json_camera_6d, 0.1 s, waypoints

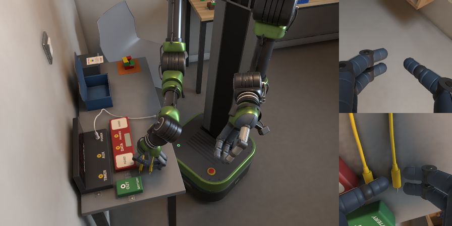R -74 210 1123, 1 72 69, 99 8 -10, 16, tips 0 -17 128, 12 17 130, -12 17 130. L 144 113 733, -46 88 -14, 26 -2 -96, 23, tips 0 20 145, 12 -19 147, -12 -19 147. Base. Camera 979, -2 -68 -73
{"right": {"position": [-0.074, 0.210, 1.123], "rotation": [0.134, -0.686, 0.715, 0.991, 0.085, -0.105], "gripper": 0.016, "thumb": [0.000, -0.017, 0.128], "index": [0.012, 0.017, 0.130], "middle": [-0.012, 0.017, 0.130]}, "left": {"position": [0.144, 0.113, 0.733], "rotation": [0.849, 0.478, 0.226, 0.265, -0.015, -0.964], "gripper": 0.023, "thumb": [0.000, 0.020, 0.145], "index": [0.012, -0.019, 0.147], "middle": [-0.012, -0.019, 0.147]}, "base": [0.000, 0.000, 0.000]}

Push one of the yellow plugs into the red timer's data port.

{"right": {"position": [-0.073, 0.219, 1.130], "rotation": [0.142, -0.688, 0.712, 0.990, 0.099, -0.101], "gripper": 0.018, "thumb": [0.000, -0.018, 0.130], "index": [0.012, 0.017, 0.131], "middle": [-0.012, 0.017, 0.131]}, "left": {"position": [0.144, 0.112, 0.733], "rotation": [0.849, 0.478, 0.225, 0.265, -0.016, -0.964], "gripper": 0.023, "thumb": [0.000, 0.020, 0.145], "index": [0.012, -0.019, 0.146], "middle": [-0.012, -0.019, 0.146]}, "base": [0.000, 0.000, 0.000]}
